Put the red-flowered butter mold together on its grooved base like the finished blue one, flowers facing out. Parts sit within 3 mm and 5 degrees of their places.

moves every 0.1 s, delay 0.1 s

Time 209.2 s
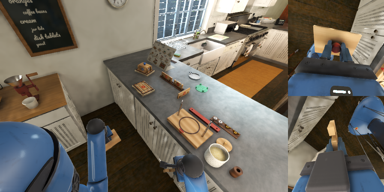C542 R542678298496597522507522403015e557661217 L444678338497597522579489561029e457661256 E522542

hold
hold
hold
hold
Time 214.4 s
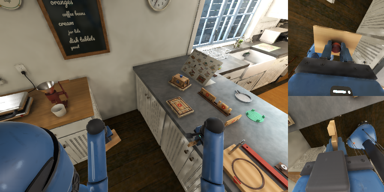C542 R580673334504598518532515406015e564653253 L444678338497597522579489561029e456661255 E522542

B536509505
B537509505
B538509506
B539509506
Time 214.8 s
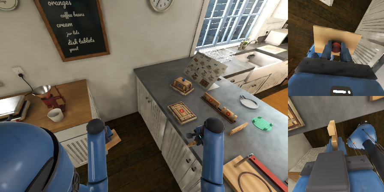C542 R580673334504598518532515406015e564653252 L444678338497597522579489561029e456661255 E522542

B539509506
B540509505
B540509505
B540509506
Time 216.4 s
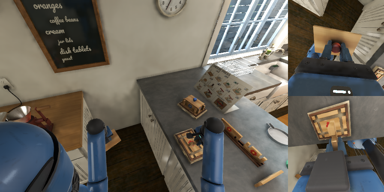C542 R580673334504598518532515406015e564653253 L444678338497597522579489561029e456661255 E522542

B526506504
B524505503
B522505503
B520505503
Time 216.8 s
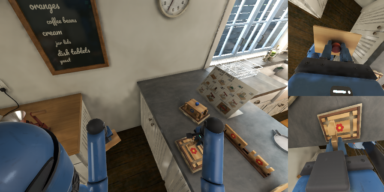C542 R580673334504598517532515406015e564653253 L444678338497597522579489561029e456661255 E522542

B518504503
B516503502
B513503502
B510503501
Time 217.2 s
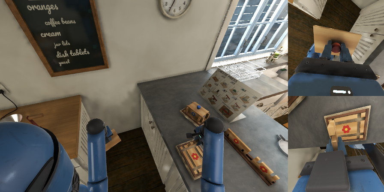C542 R580673334504598517532515406015e564653254 L444678338497597522579489561029e456661256 E522542

B508502501
B506501501
hold
hold
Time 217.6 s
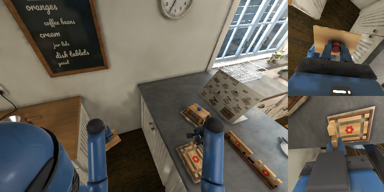C542 R580673334504598517532515406015e564653254 L444678338497597522579489561029e456661256 E522542

hold
R499506500499500500500
R497515503498500501500
R496525505495500501500
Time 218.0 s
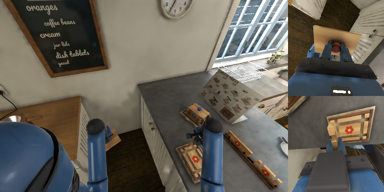C542 R580675335504599516532514406015e564653255 L444678338497597522579489561029e456661257 E522542

R495532505493499502500
R496533503492499502500
R497531501492500502500
R498525499494500501500
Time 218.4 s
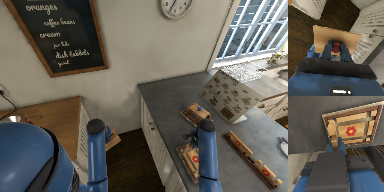C542 R578689336501600505532504405015e564652257 L444678338497597522579489561029e456661257 E522542

R499518498497500501500
R500509499499500500500
hold
R500499500500500500500
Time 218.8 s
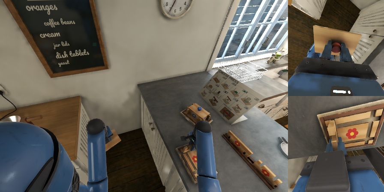C542 R578696336500600500532500405015e564651258 L444678338497597522579489561029e456661257 E522542

hold
hold
R500502500
R500504500499500501500
R500505499
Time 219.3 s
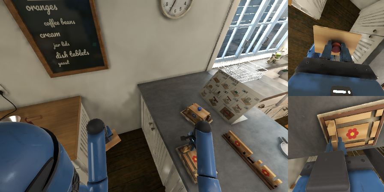C542 R578697336500600500532500405015e564651258 L444678338497597522579489561029e456661257 E522542

R500506500
R500507499
R500507499
R500506500
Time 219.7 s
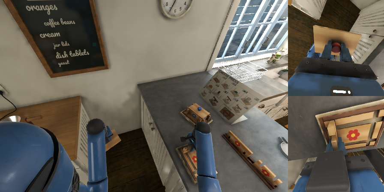C542 R578700336499600499532499405015e564651258 L444678338497597522579489561029e456661257 E522542

R500504500
R500502500
R500503500
hold
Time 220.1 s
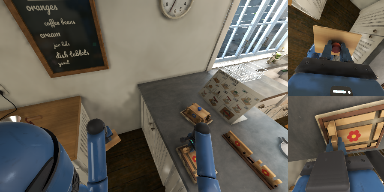C542 R578701336500600500532500405015e564651258 L444678338497597522579489561029e457661257 E522542

hold
R500503499500500501519
R500501500
R500493500
R500481500
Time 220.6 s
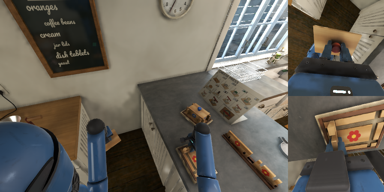C542 R578701336500600500532500405022e564651258 L444678338497597522579489561029e456661257 E522542

R501469499
R502463499500501500500
R512467501501505500500
R523477503501510500500
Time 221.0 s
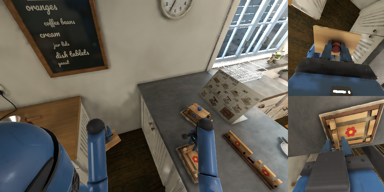C542 R578689336499600500531500405034e564650260 L444678338497597522579489561029e456661257 E522542

R532490502499514500503
R538499501498517500500
R540501500499518500500
R540501499500518500505
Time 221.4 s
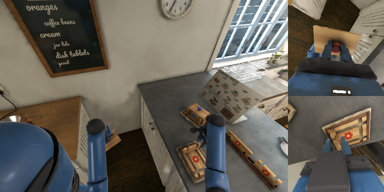C542 R591683337499600500512500401034e570647264 L444678338497597522579489561029e456661257 E522542

R540501497500518500500
R541501495500517499500
R541501494500517499500
R540501492500518500503
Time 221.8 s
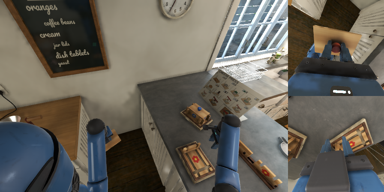C542 R610684336499600500484500401039e578644266 L444678338497597522579489561029e456661257 E522542

R541501491500518500500
R541502489500518499500
R541501488500517499500
R541501486500517500500
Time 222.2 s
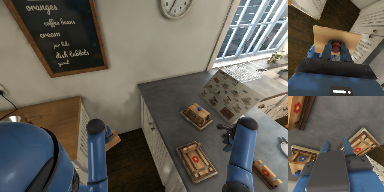C542 R628685332499600500457499410042e587641266 L444678338497597522579489561029e456661257 E522542

R540501484500518500500
R540501483500518499504
R540501481500517499500
R540501479500517500505
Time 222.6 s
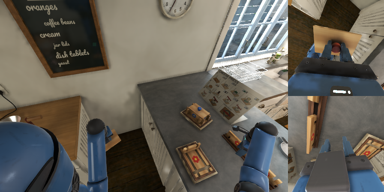C542 R646685326499600500435499424042e596637265 L444678338497597522579489561029e456661257 E522542

R539501478500518500500
R539501477500518499500
R538501475500517499500
R536501475500516500500
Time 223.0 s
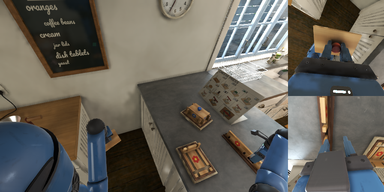C542 R664686316499600500416499445047e605633262 L444678338497597522579489561029e456661257 E522542

R529501478500514500503
R522500482500511499500
R512500490499506499500
R504499497
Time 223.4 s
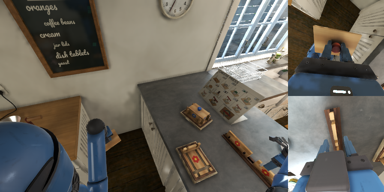C542 R677687307499600500407499464050e613628259 L444678338497597522579489561029e456661257 E522542

R500499500500500500500
hold
R499501499500500500495
R499507497
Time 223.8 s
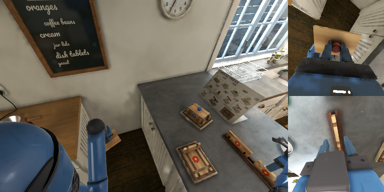C542 R678687306499600500406499466050e614627259 L444678338497597522579489561029e456661257 E522542

R499513495500501500489
R499519495
R499523497501500499496
R500524498
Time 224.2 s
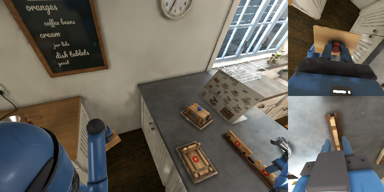C542 R678692304499600499406499467039e613629258 L444678338497597522579489561029e456661257 E522542

R500523499500500499497
R500520500
R500516500
R500508500
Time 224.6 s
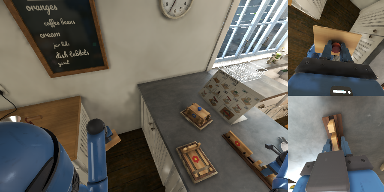C542 R678703304500600500406500466032e614628258 L444678338497597522579489561029e456661257 E522542

hold
R500500500
R500500500500500500468
hold
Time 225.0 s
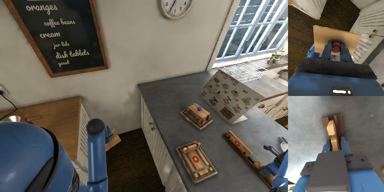C542 R678705304500600500406500466032e614627259 L444678338497597522579489561029e456661257 E522542

hold
hold
hold
hold
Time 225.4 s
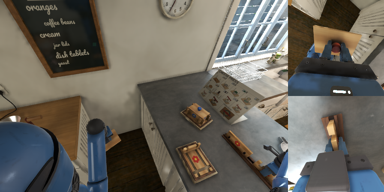C542 R678705304500600500406500466016e614627259 L444678338497597522579489561029e456661257 E522542

hold
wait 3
R500490499
R500479499
R500470499500500501500
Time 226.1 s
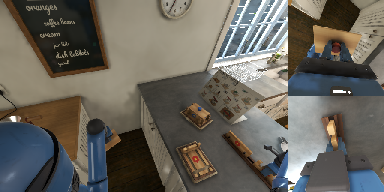C542 R678703304500600500406500466015e614628258 L444678338497597522579489561029e456661257 E522542

R498462500
R492460503500497501500
R483464507500492500500
R470475513500486500500
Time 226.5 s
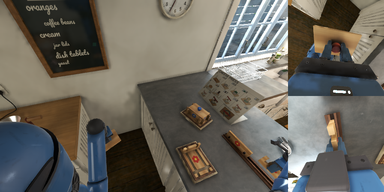C542 R676688304500600500406500465015e612631257 L444678338497597522579489561029e456661257 E522542

R459488516499481501500
R453496516499479501500
R451499515500478500500
R449500512500477500500
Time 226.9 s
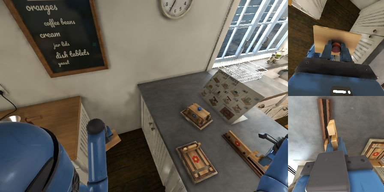C542 R660681310500600500419500442015e602638258 L444678338497597522579489561029e456661257 E522542

R449500510500476501500
R450500508501476500500
R450500506503476498500
R450500504504476497500
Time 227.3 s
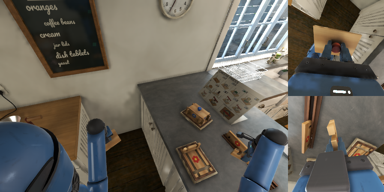C542 R638681315501600501444501417015e589646256 L444678338497597522579489561029e456661257 E522542

R449500501504475496500
R449500498504475496500
R450500496504475496500
R451500493504474497500
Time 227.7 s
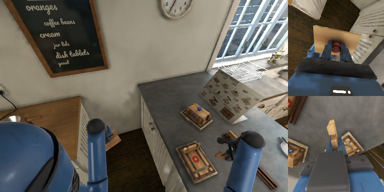C542 R615681315506599508480509403015e575654248 L444678338497597522579489561029e456661257 E522542

R452501490502474497500
R455506488500475498500
R461512488498478500500
R475522491496486501500
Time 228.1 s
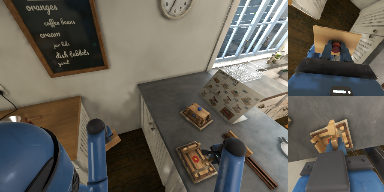C542 R594682311506599514519513403015e564659236 L444678338497597522579489561029e456661257 E522542

R489529495494494502500
R497528497491498504500
R500521497491500504500
R500511498494500502500
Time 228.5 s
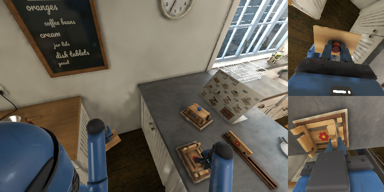C542 R587693308501600505532504405015e562660234 L444678338497597522579489561029e456661257 E522542

hold
hold
hold
hold
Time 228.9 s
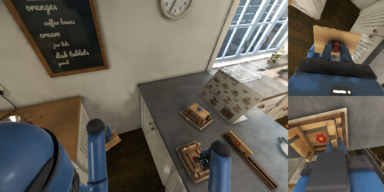C542 R587696308500600500532500405015e562659235 L444678338497597522579489561029e456661257 E522542

R501502500
R501505500
R501507500500501500500
R500508500
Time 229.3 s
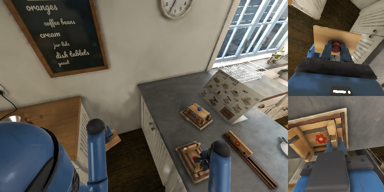C542 R587697308500600500532500405015e562659235 L444678338497597522579489561029e456661257 E522542

R500507499501500499500
R500506499
R500506500
R500508500
